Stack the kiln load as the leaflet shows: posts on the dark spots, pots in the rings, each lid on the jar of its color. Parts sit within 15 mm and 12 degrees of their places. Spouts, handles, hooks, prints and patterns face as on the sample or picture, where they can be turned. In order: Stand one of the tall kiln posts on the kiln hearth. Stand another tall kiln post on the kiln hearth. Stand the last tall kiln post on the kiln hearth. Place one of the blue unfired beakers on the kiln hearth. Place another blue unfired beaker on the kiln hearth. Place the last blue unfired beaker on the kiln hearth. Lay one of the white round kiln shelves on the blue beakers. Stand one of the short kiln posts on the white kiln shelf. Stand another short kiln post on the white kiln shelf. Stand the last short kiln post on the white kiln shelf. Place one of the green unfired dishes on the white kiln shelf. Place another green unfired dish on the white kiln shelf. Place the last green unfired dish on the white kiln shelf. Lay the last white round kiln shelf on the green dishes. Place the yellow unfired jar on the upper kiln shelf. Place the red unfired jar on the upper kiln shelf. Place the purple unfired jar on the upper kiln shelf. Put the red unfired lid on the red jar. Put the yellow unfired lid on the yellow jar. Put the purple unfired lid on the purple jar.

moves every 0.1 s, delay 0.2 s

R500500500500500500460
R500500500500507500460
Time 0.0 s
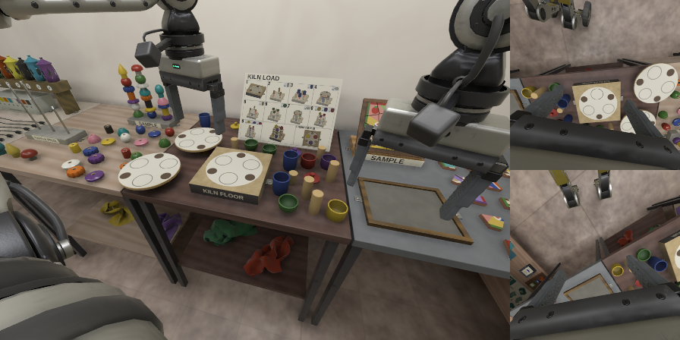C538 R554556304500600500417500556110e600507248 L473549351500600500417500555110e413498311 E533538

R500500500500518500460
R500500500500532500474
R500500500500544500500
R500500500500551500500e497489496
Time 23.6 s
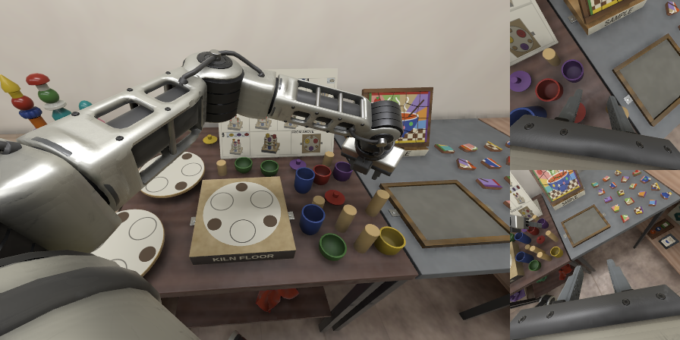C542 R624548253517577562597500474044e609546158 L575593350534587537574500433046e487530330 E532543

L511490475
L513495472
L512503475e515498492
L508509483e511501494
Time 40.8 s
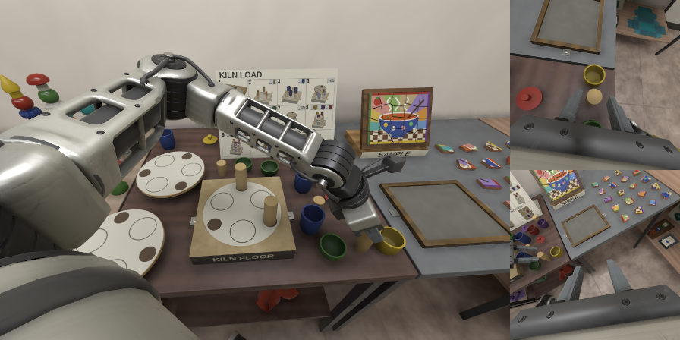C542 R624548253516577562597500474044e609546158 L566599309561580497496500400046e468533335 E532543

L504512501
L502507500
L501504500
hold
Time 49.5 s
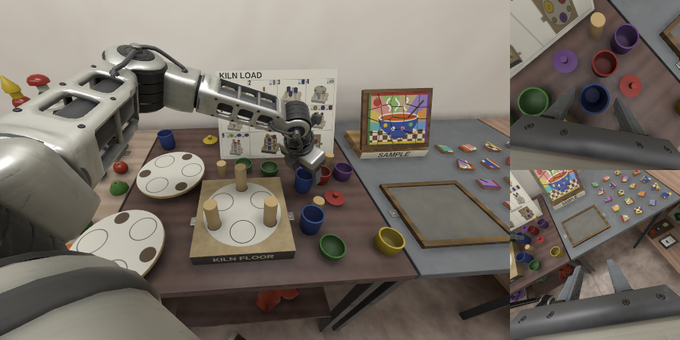C542 R624549253517577562597500474044e608546158 L540605358530592523562500421071e456531336 E532543

L501504501
L500502500
hold
hold
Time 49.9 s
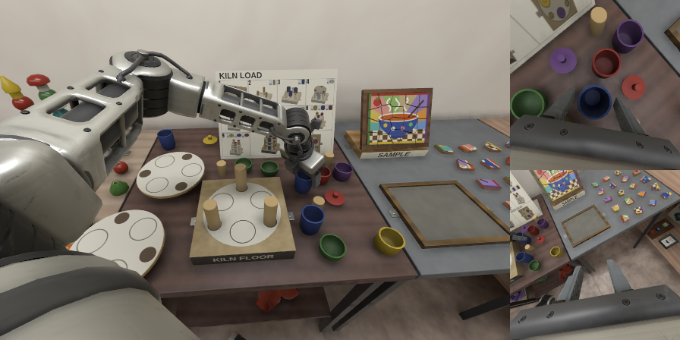C542 R624549253517577562597500474044e608546158 L540608358530592524561500421071e457532336 E532543

hold
L500500500500500500479
hold
hold
hold
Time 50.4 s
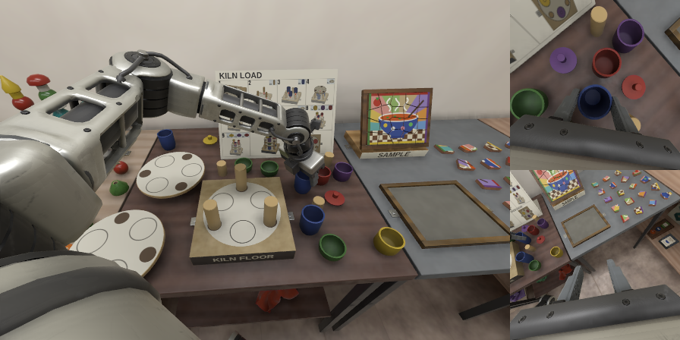C542 R624549253517577562597500474044e608546158 L540608358530592524561500421054e456532336 E532543

hold
L500500500500500500493
L500500500500500500504
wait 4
L497494499
L493486498
L488474496
L482464493
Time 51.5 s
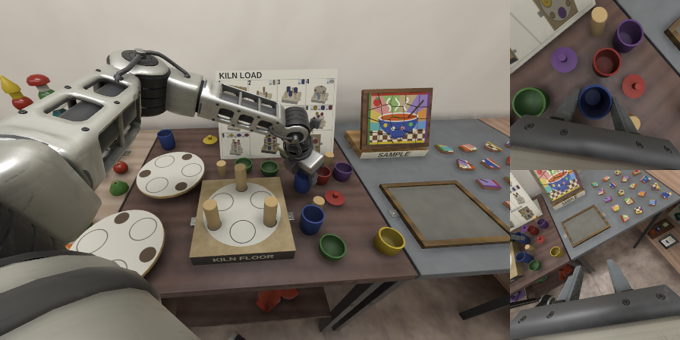C542 R624549253516577562597500474044e608546158 L539605358530592524562500421054e454530336 E532543

L476459491e472479495
L471459489e467478492
L466461488
L462464487
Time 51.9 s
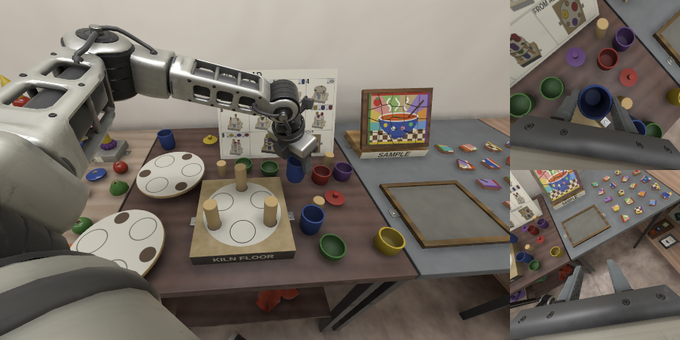C542 R624549253516577562597500474044e608546158 L529588354531592524562500421054e442522334 E532543

L458470486
L456475485
L455479484500501501500
L454485483
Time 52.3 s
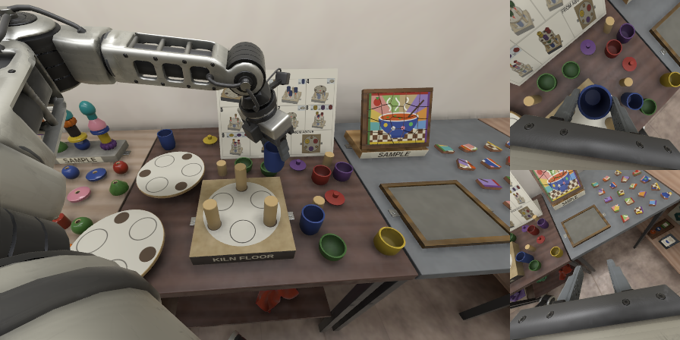C542 R624548253516577562597500474044e608546158 L511574348531592524562500421054e422519327 E532543

L456494484
L460503486
L466516488
L471527490
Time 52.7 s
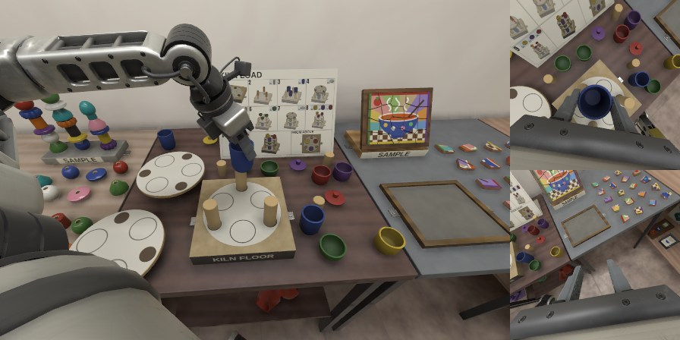C542 R624548253516577562597500474044e609546158 L492571342530592524561500421054e404526315 E532543

L480535493
L487538496
L493530498
L497519499
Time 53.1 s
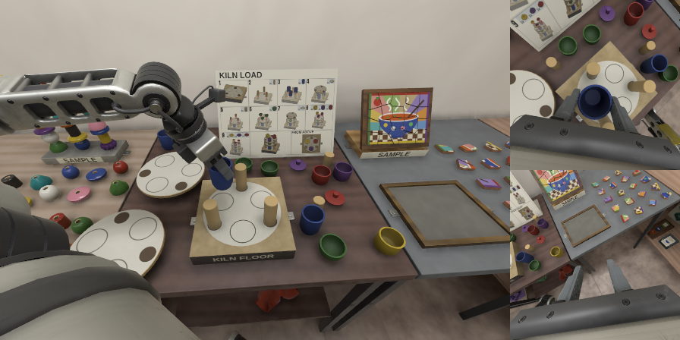C542 R624548253516577562597500474044e608546158 L482585339530592524561500421054e396532307 E532542

L499509499
hold
hold
hold
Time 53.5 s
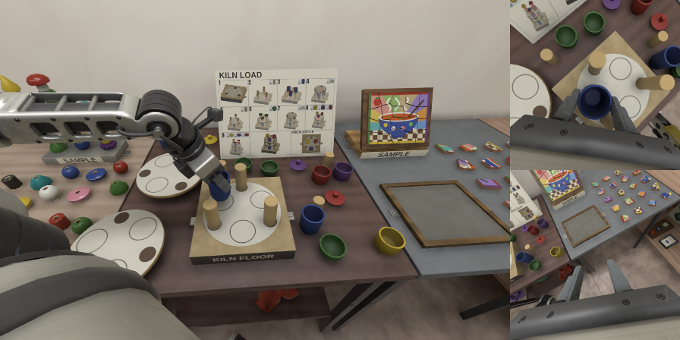C542 R624548253517577562597500474044e608546158 L481590338530592524561500421054e396533306 E532543

L500505500
L500511500
L499513500
L500511500499500499500
L500508500
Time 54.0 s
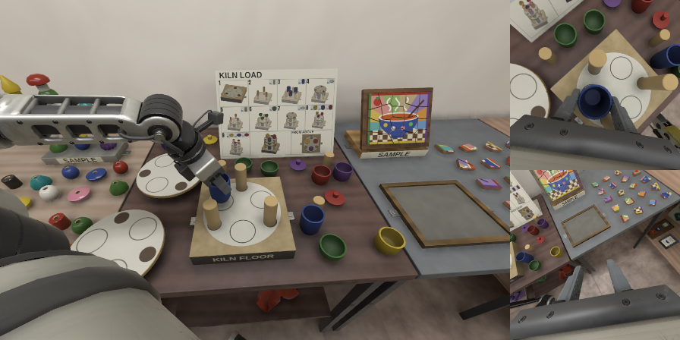C542 R624548253517577562597500474044e608546158 L481594338530592524561500421054e396533306 E532543

L500504500
hold
L500500500
hold
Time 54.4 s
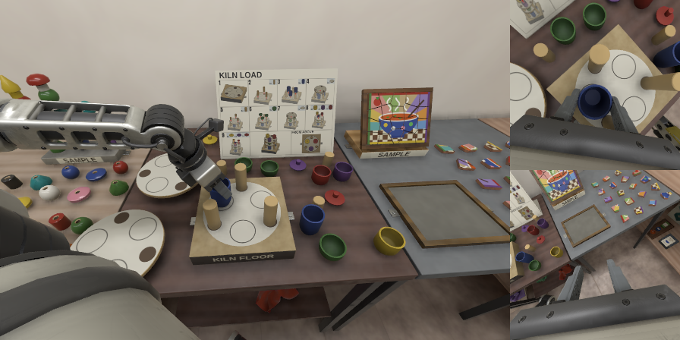C542 R624548253517577562597500474044e608546158 L481597338531592523561499421054e396533306 E532543

hold
L500500500500500500517
hold
hold
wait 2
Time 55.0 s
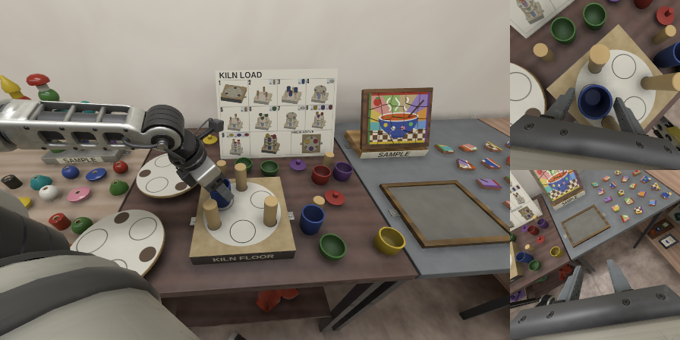C542 R624548253517577562597500474044e608546158 L481597338531592523561499421071e396533306 E532543

hold
L499494500
L498486500
L493476504501499500500
L487470510501497500500
L479473521501495500500
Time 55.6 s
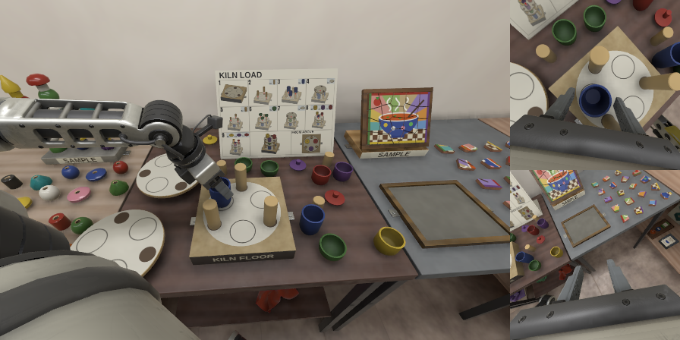C542 R624549253517577562597500474044e608546158 L481592338531592523561499421071e395534304 E532543

L472481531501492499500e492507486
L467491538501489499500e494509487
L465498541502487499500
L465501542503487499500
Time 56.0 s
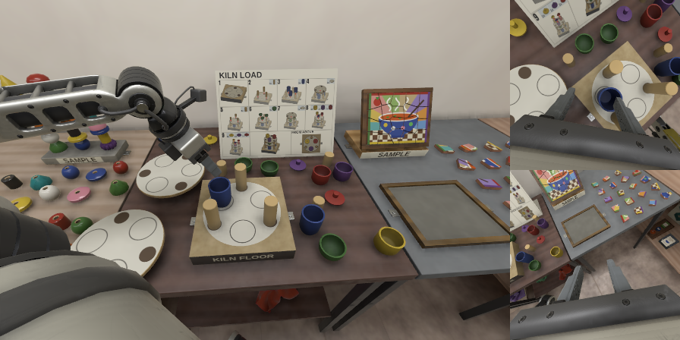C542 R624548253516577562597500474044e609545158 L470581349529592528569500427071e391536298 E532543

L464503542503486499500
L464503543503486499500
L465503542502486499500
L465502542503486499500
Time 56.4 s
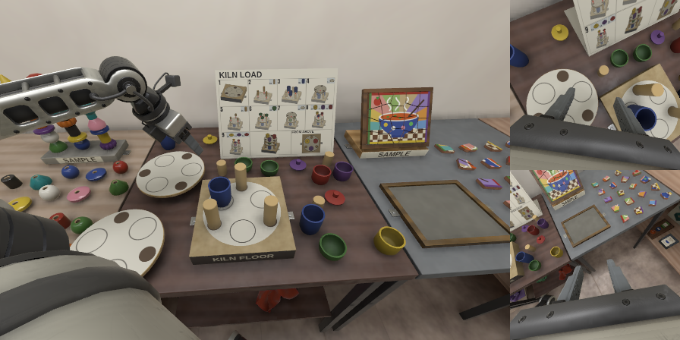C542 R624548253517577562597500474044e609546158 L455582368524590536582501443071e390536297 E532543

L465502542503486499500
L465503542503486499500
L465505542503487499500
L466508542502488499500
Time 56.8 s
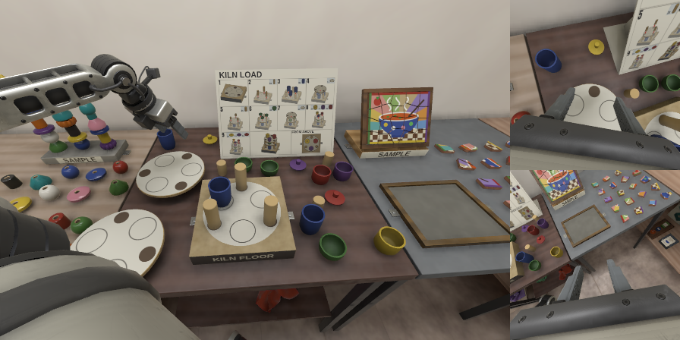C542 R624548253517577562597500474044e609546158 L439583386518588544592500461071e393534301 E532543

L468513541502490500500
L472518537502494500500
Re500499500 L478522531501497500500e520494523
L486520521e518495519
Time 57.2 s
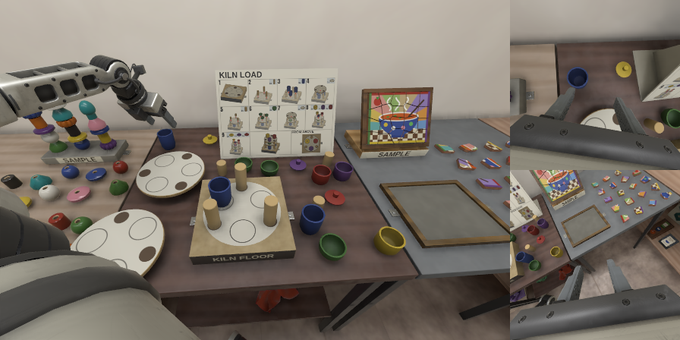C542 R624548253517577562597500474044e609546158 L425588404511587548597500477071e399532310 E532543

L493513513
L497507505
hold
L501500500
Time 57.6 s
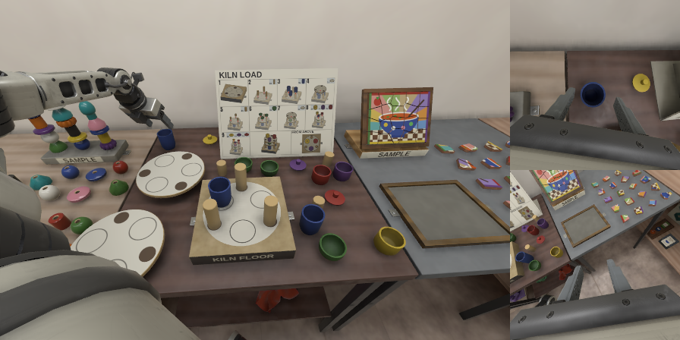C542 R624548253517577562597500474044e608546158 L419595412511587549598500478071e405531316 E532543

hold
L501502500
L501507502
L501513503500499500500
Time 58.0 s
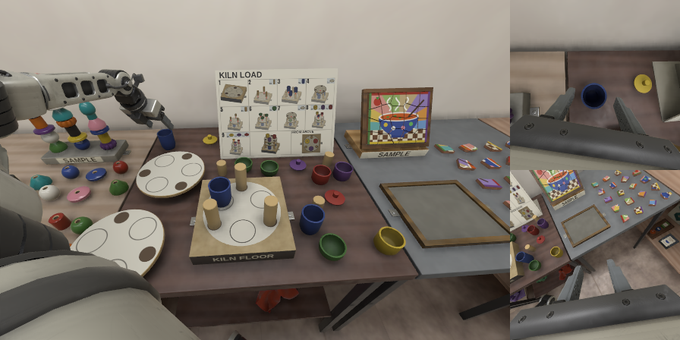C542 R624548253517577562597500474044e609546158 L419596413511586549598500478071e405531316 E532543

L501518504
L502520505
L501517505
L501513503
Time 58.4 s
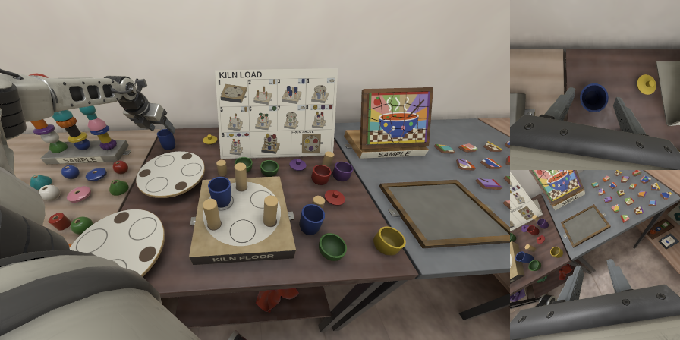C542 R624548253517577562597500474044e609546158 L420602414510586549598500479071e408533319 E532543

L501508502
hold
L500501501
hold
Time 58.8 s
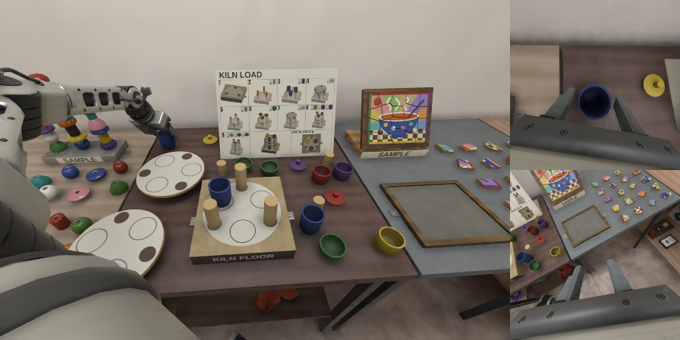C542 R624548253517577562597500474044e609546158 L420607415510587549598500479071e410534321 E532542

hold
hold
L500500500500500500479
hold
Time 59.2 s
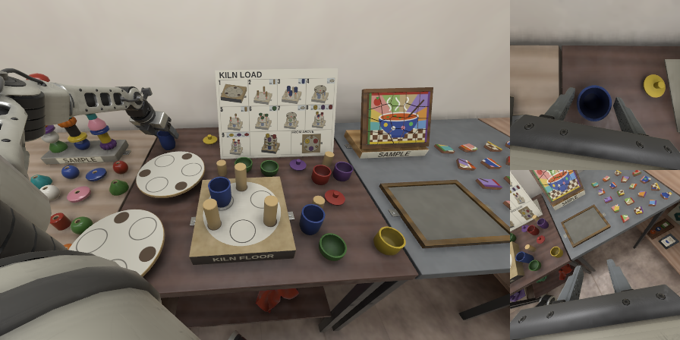C542 R624548253517577562597500474044e609546158 L420607416510586549598500479071e411534321 E532543

hold
L500500499500500500495
hold
hold
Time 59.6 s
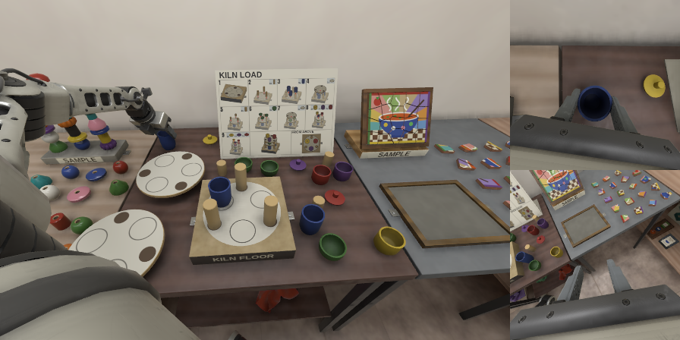C542 R624548253517577562597500474044e609546158 L420607415510586549598500479053e410534321 E532543

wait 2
L502494499
L505487496
L512479490
L520473483500501500500
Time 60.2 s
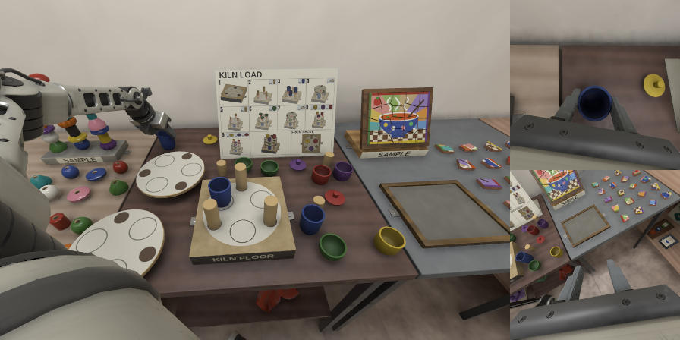C542 R624548253517577562597500474044e609546158 L421605415510586549598500479053e409533320 E532543

L528472476500502500500
L534475472500503499500
L537479470500504499500
L538482468499505500500
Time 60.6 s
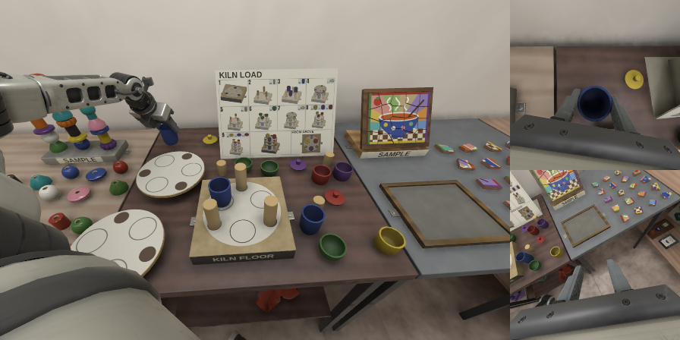C542 R624548253517577562597500474044e609546158 L430594406511586549597501477053e401531312 E532543

L539484468499505500500
L539486468499505500500
L539486467500505500500
L539485467500506499500
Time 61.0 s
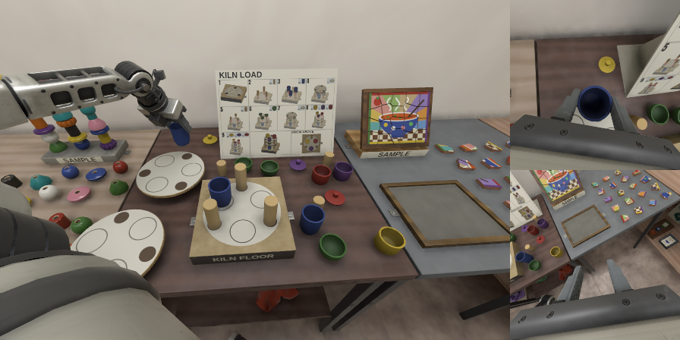C542 R624548253517577562597500474044e609546158 L447586393514586548596500471053e397532307 E532543

L539485468499506499500
L539486468499505500500
L540486468500505500500
L539486468500505500500e509491510
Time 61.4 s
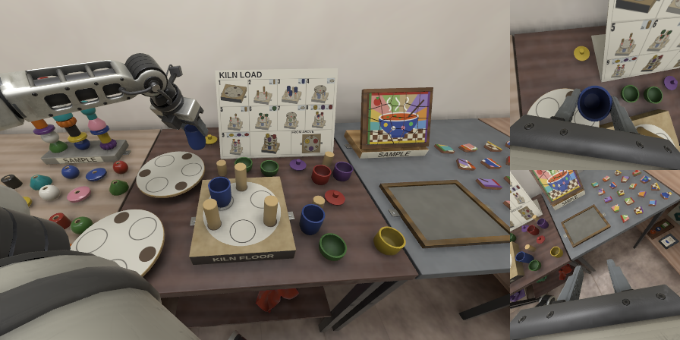C542 R624548253517577562597500474044e609546158 L464580378519586547593500463053e397531308 E532542

L538485468499506500500e512488512
L539485467499506500500e515486515
L539486467500505500500e519484517
L539487468500505500500
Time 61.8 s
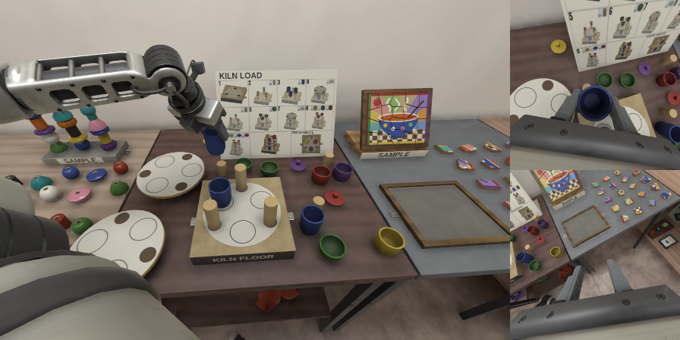C542 R624549253517577562597500474044e609546158 L481574364522587545590500456053e403527314 E532542

L538494468500505500500
L537503469499505500500
L532516474
L525529480500502499500e525498516
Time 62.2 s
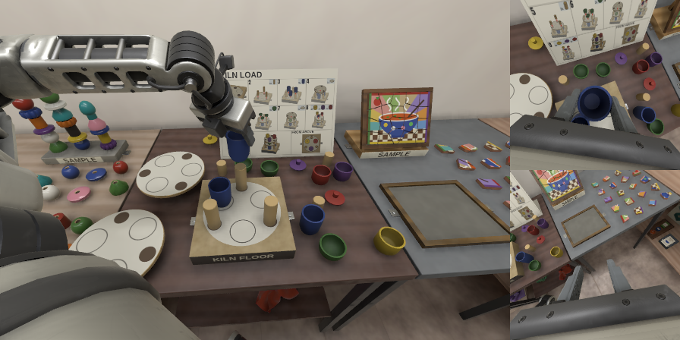C542 R624548253517577562597500474044e609546158 L498570349525587543586501449053e414520322 E532543

L516537486500502499500e519504512
L508538492e514509509
L503530496
L502518499
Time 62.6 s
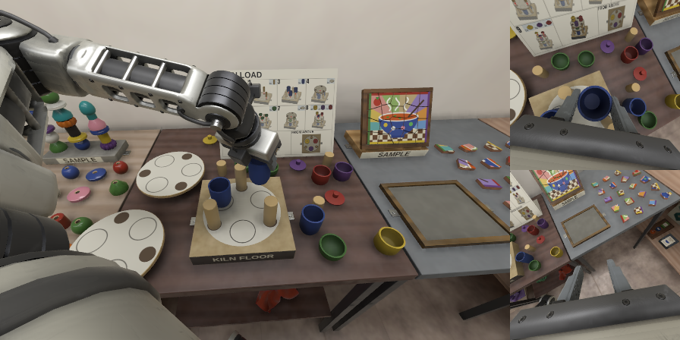C542 R624548253517577562597500474044e608546158 L507583341527587542585500447053e423521328 E532543

L500508500
L500502500
hold
hold
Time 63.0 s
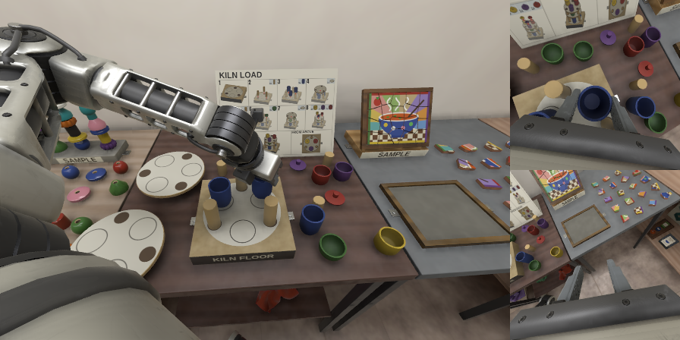C542 R624548253517577562597500474044e608546158 L508590341527587542585500447053e424523329 E532543

L500506500
L500512501
L500513501
L500511500501500501500
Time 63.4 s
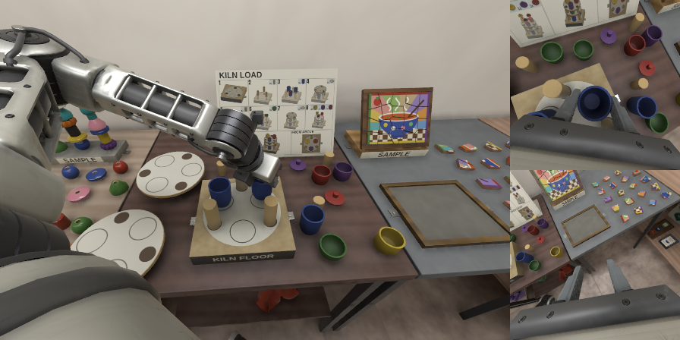C542 R624548253517577562597500474044e608546158 L508593341527587542585500447053e425524329 E532542

L500508499
L500505500
hold
hold
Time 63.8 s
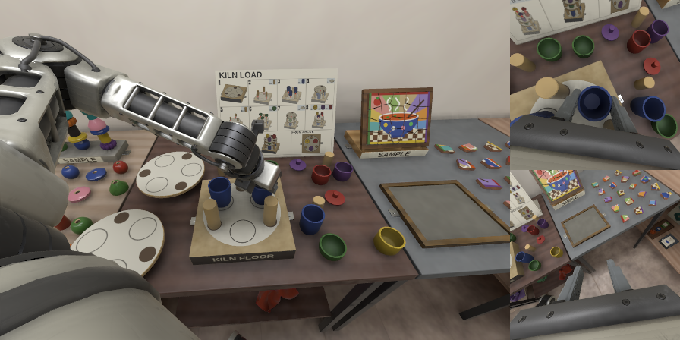C542 R624548253517577562597500474044e608546158 L508597341526586543585501447053e426526330 E532543

L500500500500500500518
hold
hold
hold
hold
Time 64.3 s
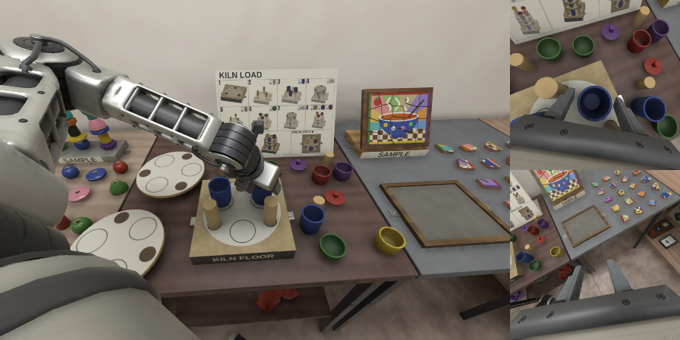C542 R624548253517577562597500474044e608546158 L508597341526586543585501447071e426526330 E532543

hold
L499493499
L499485497499501500500
L505477492497502502500e503485500
L514473487494503504500e516480504
L527479483490505507500e534479509
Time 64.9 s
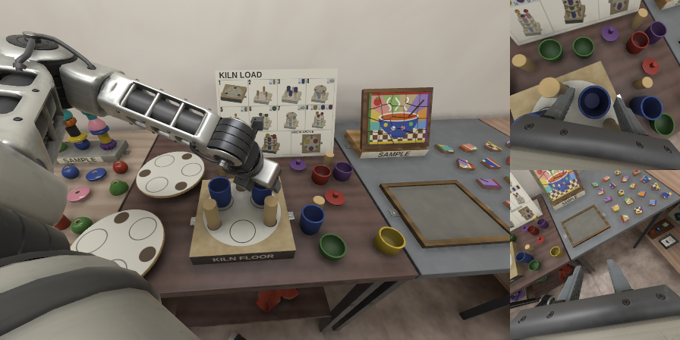C542 R624548253517577562597500474044e609546158 L508592340526587542584500446071e426523329 E532543

L536489479487507510500e548483512
L540499478486508511500e557488510
L540508478486507510500
L536519480488505507500
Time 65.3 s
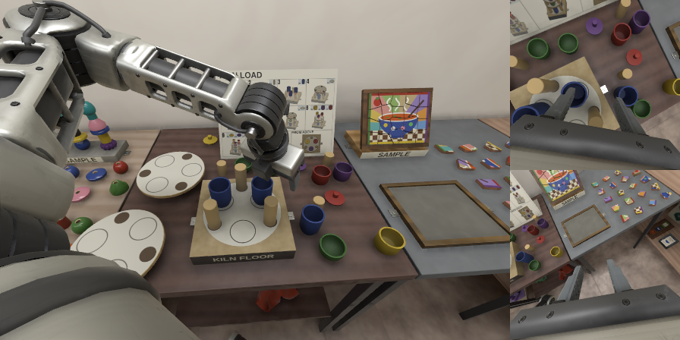C542 R624549253517577562597500474044e609546158 L521585332518595526579501439071e445515334 E532542

L531526483492504505500
L521523489
L512516495499501500500
L505508498
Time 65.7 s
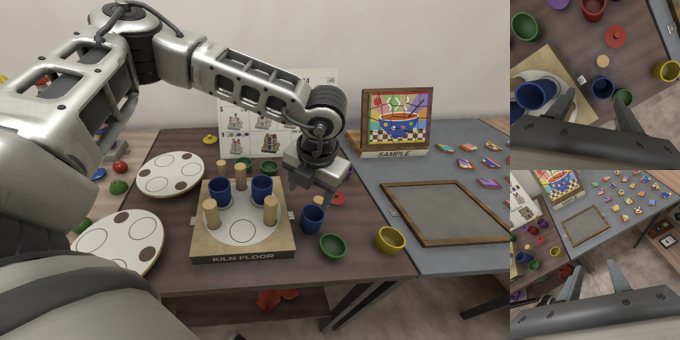C542 R624548253517577562597500474044e609545158 L535593323509599510574500433071e464519335 E532543

L501503500500500500500
hold
hold
L500506500
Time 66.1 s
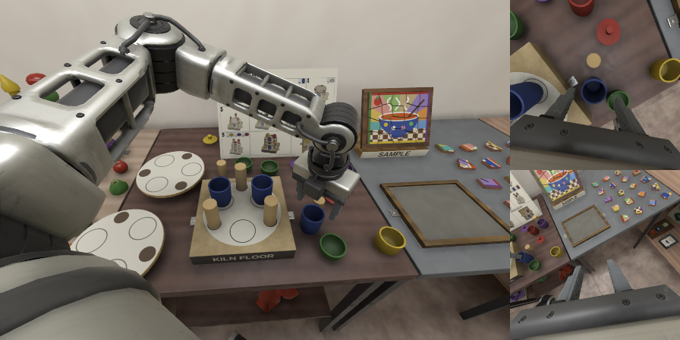C542 R624548253517577562597500474044e609546158 L537596323509599509574500433071e466521335 E532543

L500513501
L501518501
L501519501
L500517501
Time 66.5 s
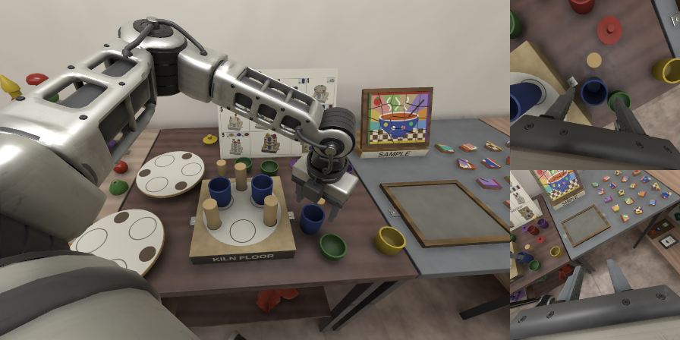C542 R624548253517577562597500474044e609546158 L537600323509599509574500433071e466523335 E532543

L501513501
L501508500
L500504500
hold
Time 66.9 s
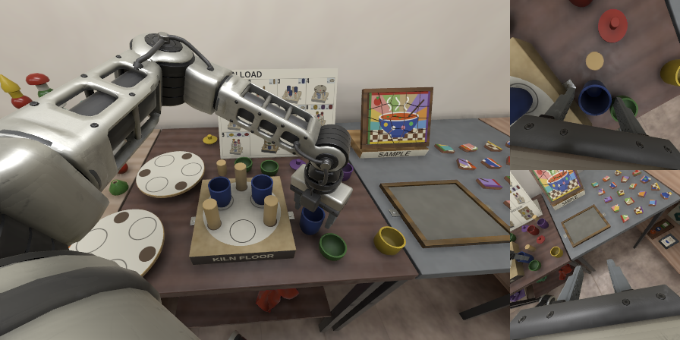C542 R624548253517577562597500474044e609546158 L538607323509599509574500433071e468527335 E532543

hold
hold
L500500500500500500479
hold
hold
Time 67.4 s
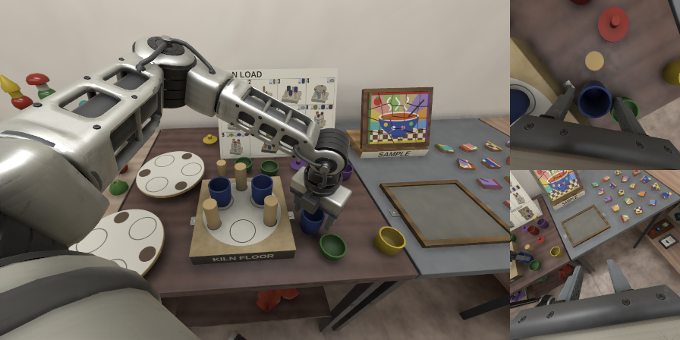C542 R624548253517577562597500474044e609546158 L538607323509599509574500433071e468527335 E532543

L500500500500500500495
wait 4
L499494501
L497487502
L494475504e489484500
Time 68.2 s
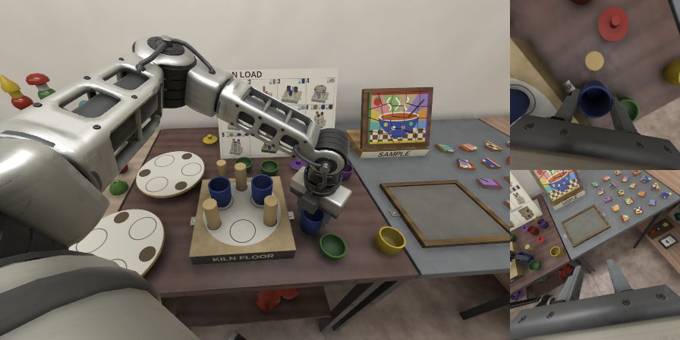C542 R624548253517577562597500474044e609546158 L538607323509599509574500433053e467527335 E532542

L491464505e485479499
L489456506e481477498
L486454506e478478497
L481455503e476478495
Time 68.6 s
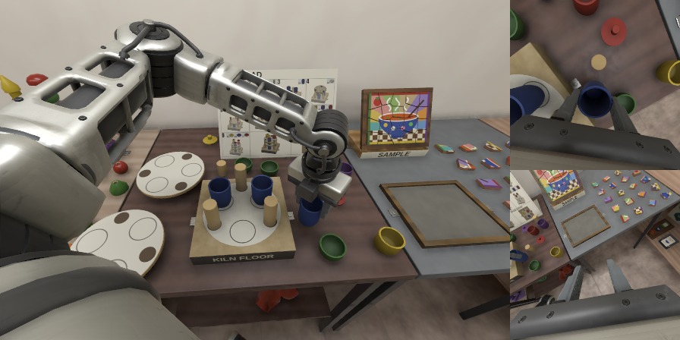C542 R624548253517577562597500474044e608546158 L535595325509599509574500433053e461519335 E532542

L476458499
L471464495
L466471491
L462481487
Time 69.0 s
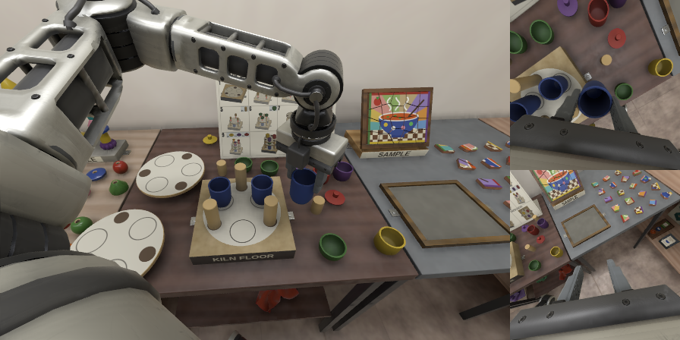C542 R624548253516577562597500474044e609546158 L526575326509599510574500432053e448510333 E532543

L460489484
L462501484500499501500
L466512486
L472523489
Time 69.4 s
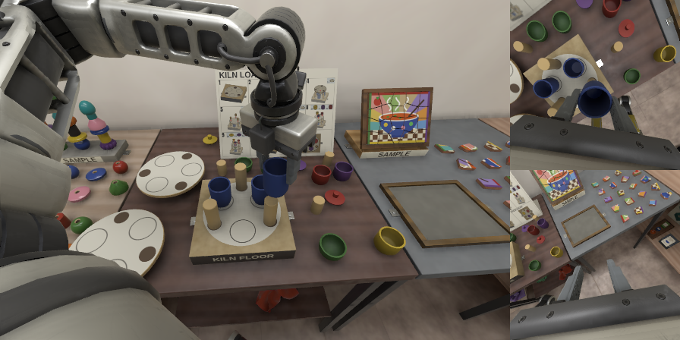C542 R624548253516577562597500474044e609546158 L509568320509599510574500433053e431511329 E532543

L479532492
L486537495e490514498
L490537497
L494528498
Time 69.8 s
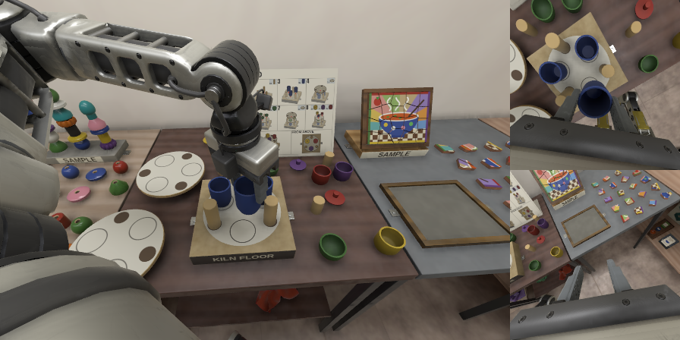C542 R624548253516577562597500474044e609546158 L498579316509599510574500433053e423518327 E532542

L497517499
L499508500
hold
hold
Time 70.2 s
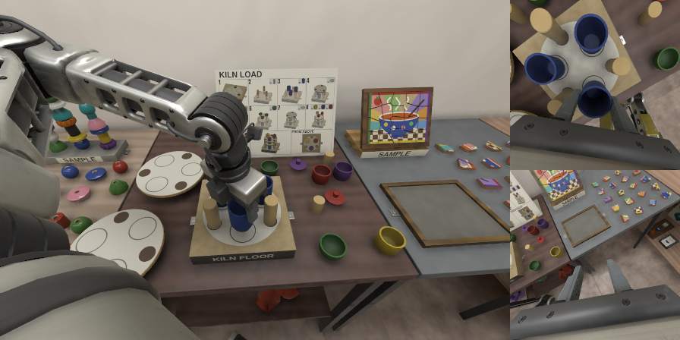C542 R624548253517577562597500474044e609545158 L495590315508599510574500433053e422521327 E532543

hold
L500505500
L500511500
L500512501
